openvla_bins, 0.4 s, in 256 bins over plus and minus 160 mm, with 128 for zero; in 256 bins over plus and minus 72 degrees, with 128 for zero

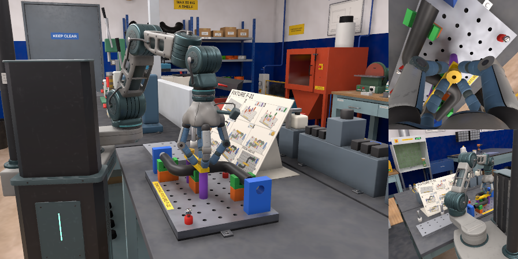R 25 79 864, 1 98 22, -99 3 -10, 31, tips 0 -25 156, 26 0 157, 0 25 156, -24 0 156. Base. Camera 401, -1 -98 -22

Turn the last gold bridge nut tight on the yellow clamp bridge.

128 128 128 127 45 110 56 128 127 129 128 128 128 128 129 129 126 128 129 128 128 128
